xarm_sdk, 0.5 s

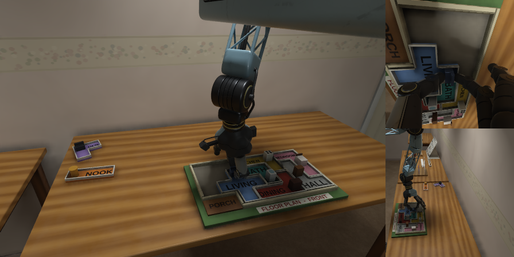R 506 -1 49, 15 -20 -97, 99 -3 16, 19, tips 0 -23 174, 30 95 176, 0 19 177, -30 96 176. Camera -4 286 491, 85 -24 -47, -27 -96 1
arm.set_servo_cartesian([506.4, -1.3, 49.2, 170.8, 10.9, 86.4])
arm.set_gripper_position(105)
arm.move_thumb(0.0, -23.1, 174.3)
arm.move_index(30.3, 95.2, 175.8)
arm.move_middle(0.0, 19.0, 176.8)
arm.move_ring(-30.3, 95.7, 176.1)

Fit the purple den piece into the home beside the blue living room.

arm.set_servo_cartesian([515.4, 14.1, 96.5, 170.8, 10.9, 86.9])
arm.set_gripper_position(243)
arm.move_thumb(0.0, -34.3, 175.6)
arm.move_index(30.3, 122.3, 158.6)
arm.move_middle(0.0, 32.2, 177.2)
arm.move_ring(-30.3, 121.9, 159.9)
